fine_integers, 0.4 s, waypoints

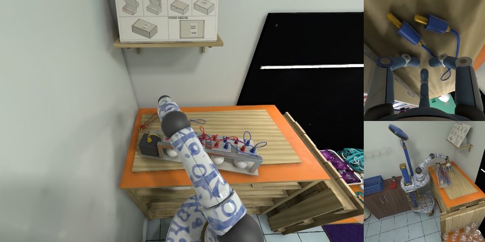R 666 120 880, 13 -33 -93, 60 -72 34, 20, tips 0 -18 132, 16 9 132, -15 9 132. Base. Head -3 46. Camera 20 147 1597, 70 -4 -72, -5 -100 0
66569,12021,87971,26171,9249,204,1986,0,-1801,13228,1584,924,13190,-1505,882,13210,0,0,0,-523,7995

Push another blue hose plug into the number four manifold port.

66575,12086,88023,26160,9258,197,2731,0,-2426,13273,1791,1038,13219,-1704,1009,13238,-7,36,1,-516,8015
